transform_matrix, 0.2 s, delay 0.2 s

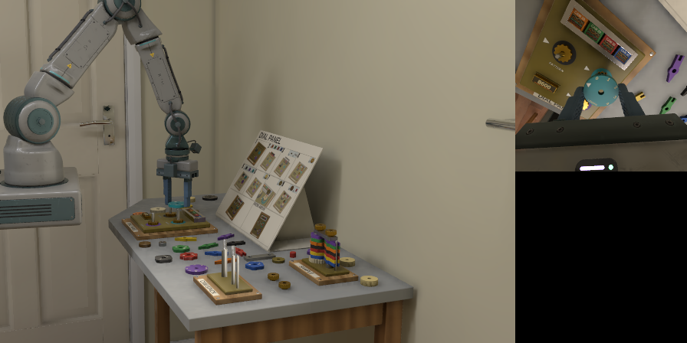R 439 73 87, 0 -1 -100, 74 -68 0, 52. Base. Camera 123 -1797 513, 28 94 -18, 96 -28 1
matrix: 0.676 0.737 -0.003 0.439 0.737 -0.676 -0.006 0.073 -0.007 0.002 -1.000 0.087; gripper: 0.052
base: 0.000 0.000 0.000

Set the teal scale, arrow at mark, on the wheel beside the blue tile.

matrix: 0.677 0.736 -0.002 0.440 0.736 -0.677 -0.002 0.072 -0.003 0.000 -1.000 0.082; gripper: 0.042
